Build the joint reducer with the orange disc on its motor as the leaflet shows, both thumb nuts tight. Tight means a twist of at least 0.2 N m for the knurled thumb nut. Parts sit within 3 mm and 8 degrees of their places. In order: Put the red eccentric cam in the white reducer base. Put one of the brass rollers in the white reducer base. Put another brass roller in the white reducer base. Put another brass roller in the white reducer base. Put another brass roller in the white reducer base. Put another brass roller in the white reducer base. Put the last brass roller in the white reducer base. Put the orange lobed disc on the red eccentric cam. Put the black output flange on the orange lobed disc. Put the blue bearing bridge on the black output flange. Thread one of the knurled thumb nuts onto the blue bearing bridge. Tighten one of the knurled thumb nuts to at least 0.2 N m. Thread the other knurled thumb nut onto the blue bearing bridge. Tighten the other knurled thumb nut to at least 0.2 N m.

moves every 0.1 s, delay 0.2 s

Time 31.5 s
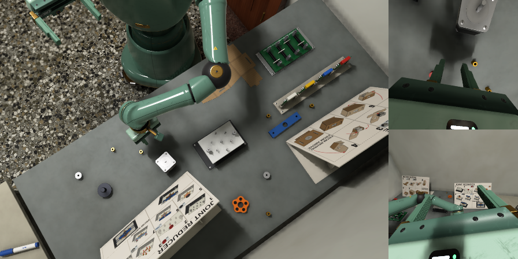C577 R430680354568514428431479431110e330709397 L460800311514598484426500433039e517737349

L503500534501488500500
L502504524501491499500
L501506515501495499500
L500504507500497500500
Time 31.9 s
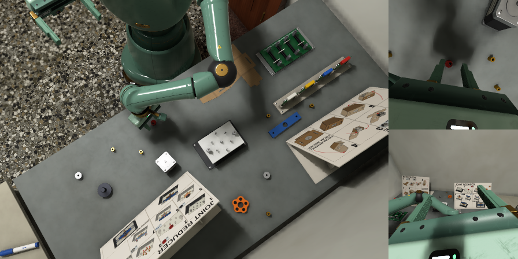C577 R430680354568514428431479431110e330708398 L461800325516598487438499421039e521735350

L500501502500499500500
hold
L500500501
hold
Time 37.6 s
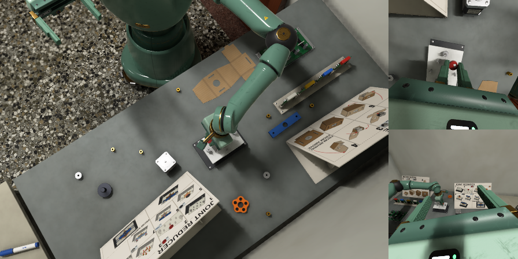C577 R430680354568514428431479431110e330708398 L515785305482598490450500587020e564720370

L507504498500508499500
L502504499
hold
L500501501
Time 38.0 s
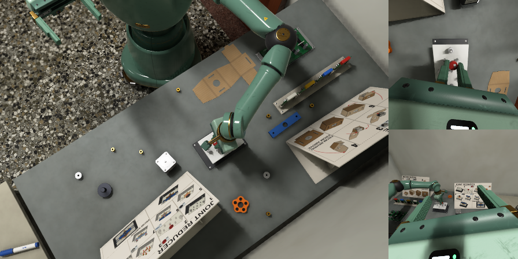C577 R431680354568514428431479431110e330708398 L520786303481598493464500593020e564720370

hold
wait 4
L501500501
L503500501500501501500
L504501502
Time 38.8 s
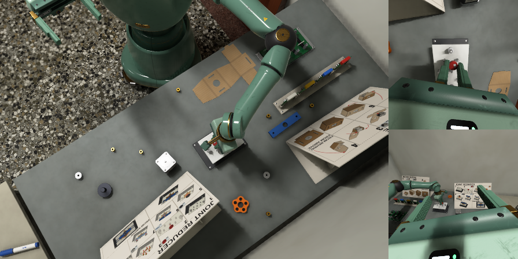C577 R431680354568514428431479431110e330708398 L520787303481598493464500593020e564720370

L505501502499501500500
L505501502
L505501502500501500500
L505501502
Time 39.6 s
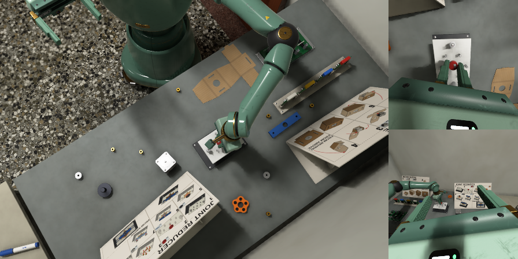C577 R431680354568514428431479431110e330708398 L523788305480598493467500594020e566721372

L505501502500501500500
L504502502
L502503501
L500505500
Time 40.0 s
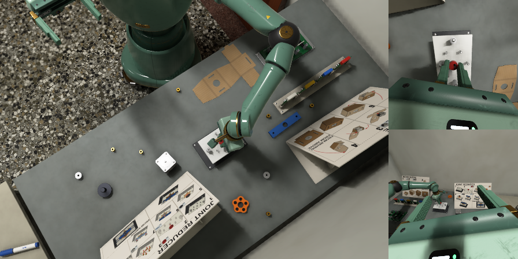C577 R431680354568514428431479431110e330708398 L526789305480598493468500595020e567721373

L499505500e499498499
L500505501
L500507500
L500509500
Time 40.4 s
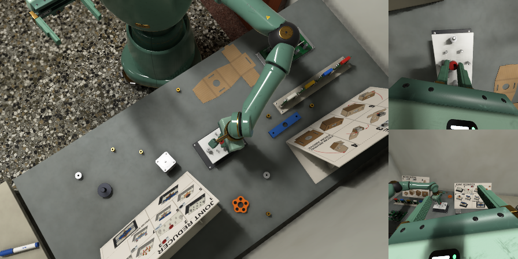C577 R431680354568514428431479431110e330708398 L526791305480598493468500595020e567721373

L500509499
L500505499
L500505499
L500504499
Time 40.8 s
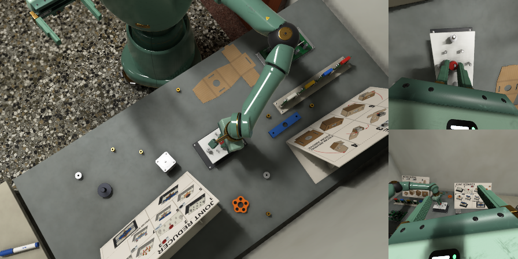C577 R431680354568514428431479431110e330709397 L526794306480598494468500595020e567722372

hold
hold
L500500500
hold
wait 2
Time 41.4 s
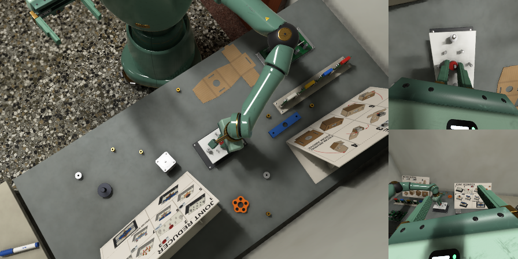C577 R431680354568514428431479431110e330709398 L526795306480598493468500595020e567723372

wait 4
L500500500500500500510
L500500500500500500506
hold
L500499501
L500497501
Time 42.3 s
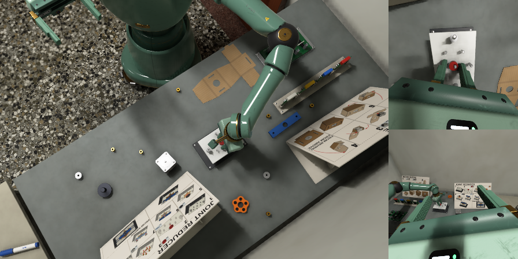C577 R430680354568514428431479431110e330709398 L526795306480598493468500595029e566723372

L500490500
L497483501499500501500
L485479508
L472480516500501501500
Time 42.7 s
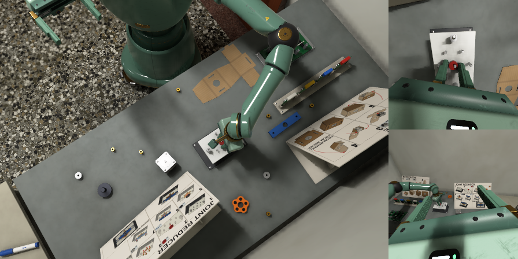C577 R431680354568514428431479431110e330709398 L526793305480598493468500595026e567722373

L464487524500501501500
L462495530500501501506
L465500536500501501500
L468503541500501502500
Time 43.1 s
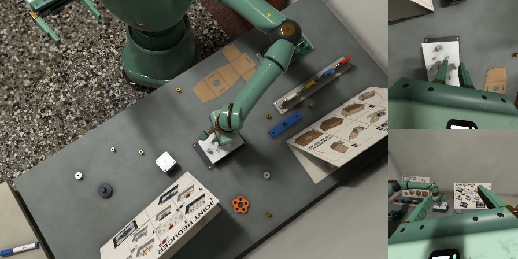C577 R430680354568514428431479431110e330708397 L516786311479597492469501595026e568720374

L472505543
L474506544500500502500
L476507546500500502500
L477507546500501502500
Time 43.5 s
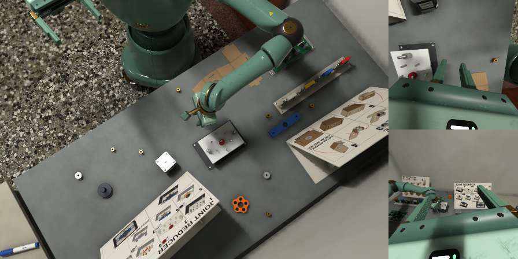C577 R431680354568514428431479431110e330709397 L501787328477597492470501595032e570721376

L478509546e499503499
L479511544500501501500e497504496
L482516539500501502500e495508495
L486521531e496513495
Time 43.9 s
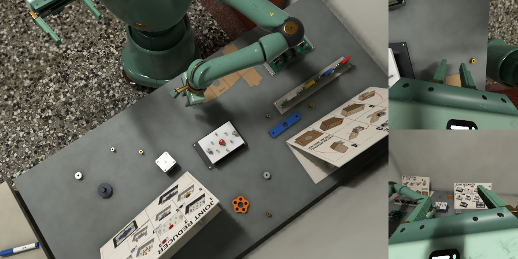C577 R431680354568514428431479431110e330708398 L491791347475596491470501595032e571723377

L492520518e496512496
L497516508
L499508502
L500502501
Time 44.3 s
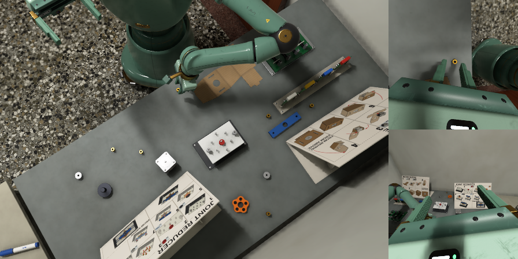C577 R430680354568514428431479431110e330708398 L485799360474596492471500596032e568727375

hold
hold
hold
L499505500
L497511501
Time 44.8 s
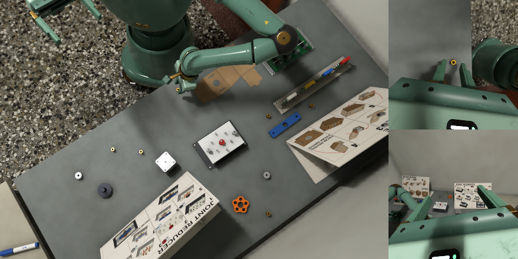C577 R431680354568514428431479431110e330708398 L485801360473596492471500596032e568728375

L497513501500501501500
L499512501
L500511501
L500509500
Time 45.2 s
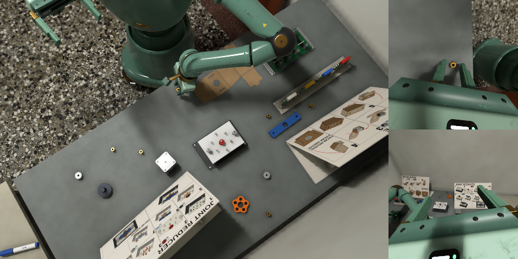C577 R430680354568514428431479431110e330708398 L484805360473596492472500596032e567730374

L500505500
hold
hold
L500499501500500500468
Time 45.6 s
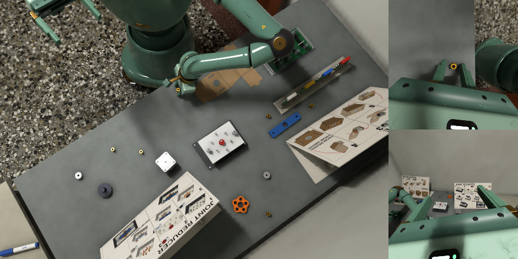C577 R430680354568514428431479431110e330708398 L484809361473596492472500596032e566732374

hold
hold
hold
hold
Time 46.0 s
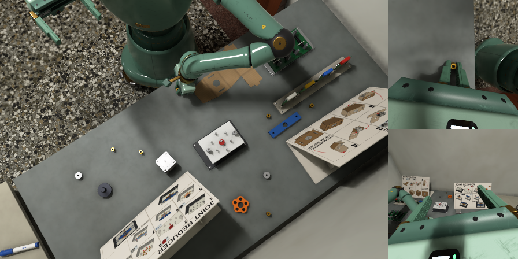C577 R430680354568514428431479431110e330708398 L484809361473596492472500596013e566732374

L500500500
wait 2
L501490500499498500500
L502480498499496500500
L505469492500494500500
L509464484501492500500
L516468473500490499500
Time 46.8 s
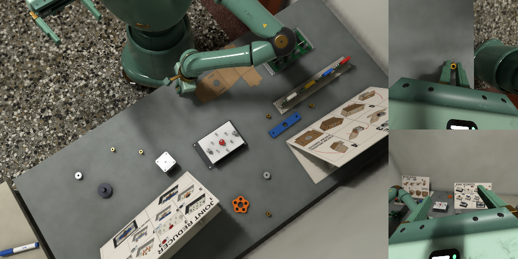C577 R430680354568514428431479431110e330708398 L484804360473596490469501595013e568731375

L521476463500490499500
L524483458500490500500
L526488456500490500500e505491506
L527490455500490500500e503491503
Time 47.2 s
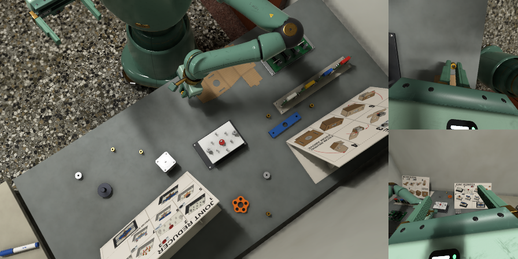C577 R430680354568514428431479431110e330708398 L490791349475596487457500590013e572724379

L527491455499489500500
L526493455499489500500
L526494455499490499500
L527495455499490499500
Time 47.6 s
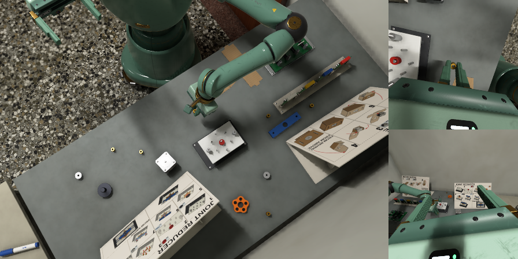C577 R430680354568514428431479431110e330709397 L502787330476596484443500582013e573721380

L526497455499490500500
L525499457499490500500
L522501462499491499500
L516504473499494499500
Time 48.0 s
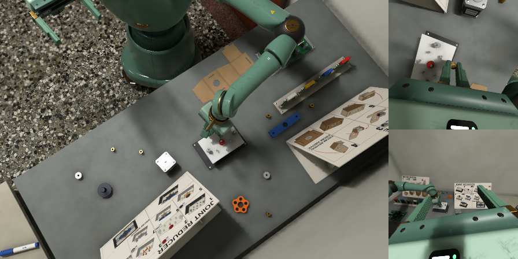C577 R430680354567514428431479431110e330708397 L514785311479596481431500573013e570721377

L510506484499496499500
L504506493
L501504498
L500502500500500500500
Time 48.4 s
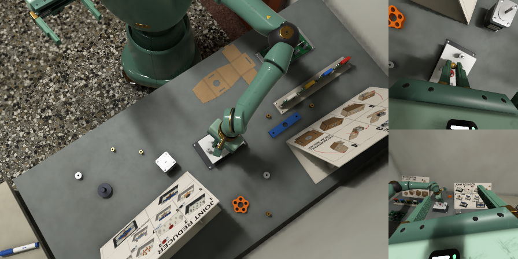C577 R431680354568514428431479431110e330708397 L521786298482596478425500566013e567722372

L500501501
hold
hold
hold
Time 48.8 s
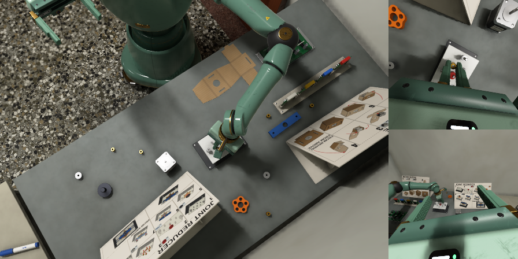C577 R431680354568514428431479431110e330708397 L522788298482596478424501565013e566723372

L500500500
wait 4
L500501501
L500502501500500501500
L500503500
L501504500
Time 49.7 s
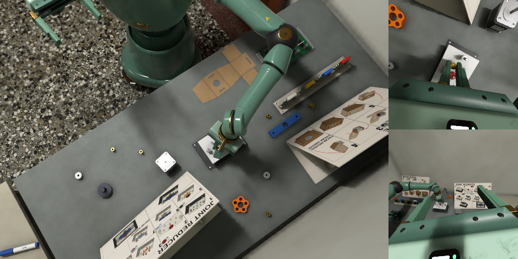C577 R430680354568514428431479431110e330709397 L522788298482596478424500565013e566723372

L500504500
L500504501
L500505500
L500506500
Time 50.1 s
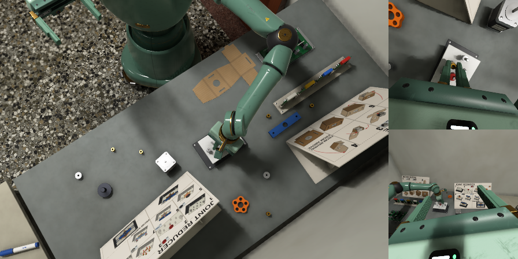C577 R430680354568514428431479431110e330709397 L522790298481596478424500565013e566724372

L500505500
L500504500
L500504500
L500504500
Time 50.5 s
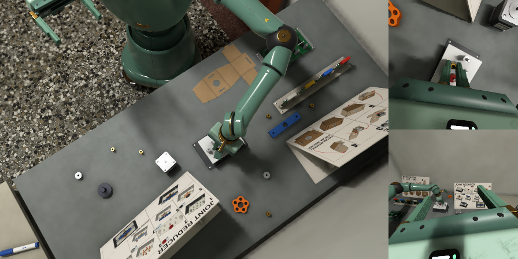C577 R430680354568514428431479431110e330709397 L522793298481596478424500565013e566725372

L500505500
hold
L500502500
hold
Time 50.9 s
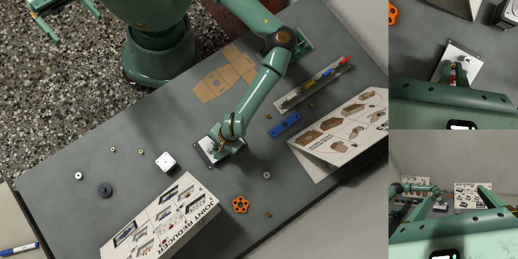C577 R430680354568514428431479431110e330708397 L522794298481596478424500565013e566725372

hold
L500500500
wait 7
L500499500500500500510
L500499500500500500506
hold
L500500501
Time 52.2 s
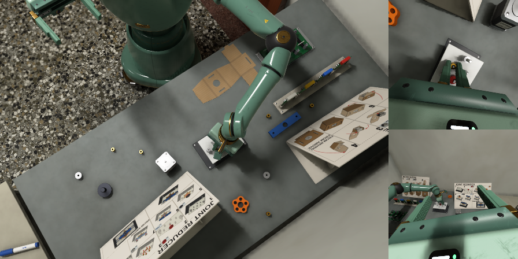C577 R430680354568514428431479431110e330709397 L522794298481596478424500565017e566725372

L500498501
L500489501
L498479502
L488470509499501501500
